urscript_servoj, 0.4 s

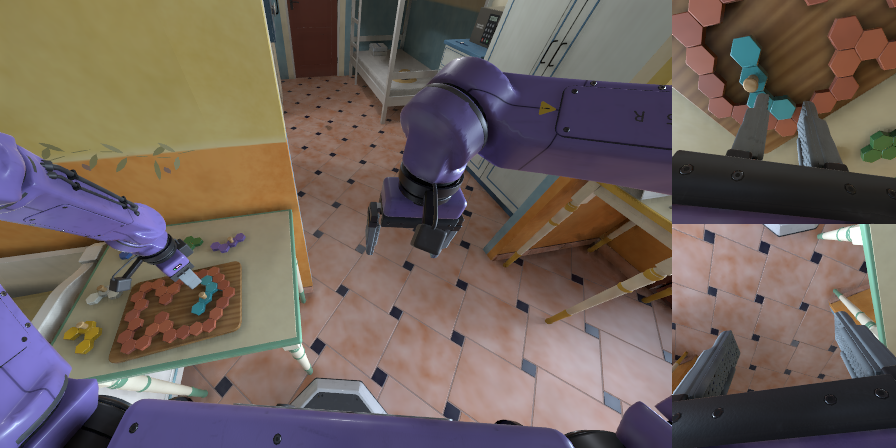R joints 146 38 70 118 102 105 -142, 345 -93 313, 0 0 -100, 0 100 0, 94. L joints 155 10 -25 124 12 -34 -53, 377 401 81, 0 0 -100, 53 85 0, 31. Torso joints 705. Base. Camera 126 3 617, 65 4 -76, 6 -100 0
servoj([2.5495, 0.6614, 1.2185, 2.0599, 1.7868, 1.8328, -2.4846]) # right
rq_move(0) # right
servoj([2.7138, 0.1811, -0.4330, 2.1715, 0.2066, -0.5901, -0.9188]) # left
rq_move(172) # left
set_torso([0.705])
set_base([0.000, 0.000, 0.0000])

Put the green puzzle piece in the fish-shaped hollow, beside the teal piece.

servoj([2.4540, 0.3128, -0.4568, 1.6549, 0.3196, -0.8704, -0.7468]) # left
rq_move(164) # left
set_base([0.000, 0.000, -0.0001])
